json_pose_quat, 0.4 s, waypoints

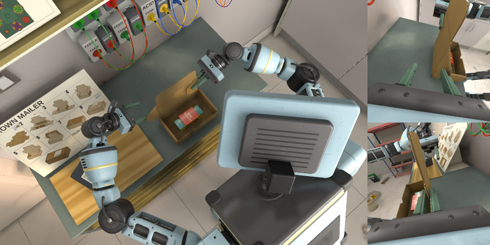R 595 -77 154, 3 95 -31, 100 -4 -1, 9. L 636 152 156, -2 -82 -57, -100 3 0, 58. Base. Camera 219 204 1165, 26 -15 -95, -61 -79 -4
{"right": {"position": [0.595, -0.077, 0.154], "rotation": [0.411, -0.585, -0.559, -0.420], "gripper": 0.009}, "left": {"position": [0.636, 0.152, 0.156], "rotation": [0.330, 0.618, -0.635, 0.324], "gripper": 0.058}, "base": [0.000, 0.000, 0.000]}

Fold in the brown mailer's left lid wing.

{"right": {"position": [0.596, -0.077, 0.154], "rotation": [0.413, -0.583, -0.557, -0.424], "gripper": 0.006}, "left": {"position": [0.602, 0.121, 0.157], "rotation": [0.331, 0.617, -0.638, 0.321]}}
